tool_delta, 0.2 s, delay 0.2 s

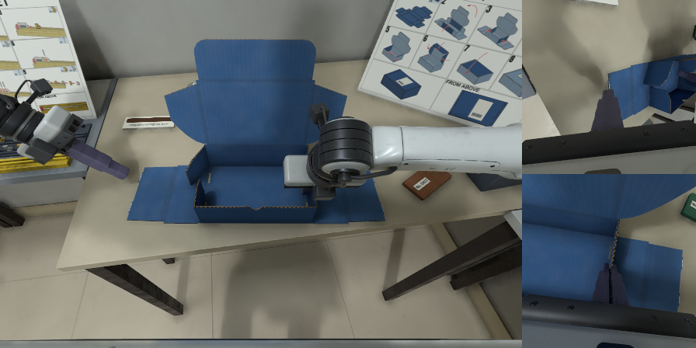R 104 479 309, 0 93 37, 100 0 0, 3. L -313 461 341, 59 81 1, 81 -59 2, 0. Base. Head 0 54. Camera 1298, 0 81 59, 100 0 0

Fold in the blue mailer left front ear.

R499500502500500500497 L503512503499503520524 B500500500
